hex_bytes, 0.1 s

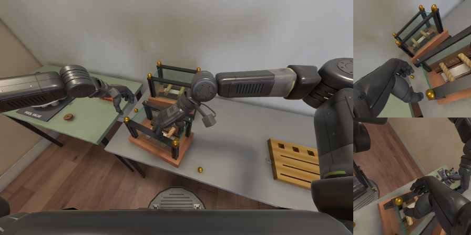R -23 408 242, 0 100 0, -97 0 -23, 53, tips 15 13 124, 21 80 125, 4 80 125, -13 82 122, -27 84 109. L -230 408 391, 0 100 0, -37 0 -93, 62, tips 20 -4 124, 21 -81 126, 4 -81 126, -13 -81 122, -28 -83 110. Base. Head 0 51. Camera 656, 0 78 62, 100 0 0

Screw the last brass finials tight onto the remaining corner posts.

87F7837CC8008008007278008008008008008008008008008008008008008008007697867F38048027F36FA800800800800800800800800800800800800800800800800800800800800
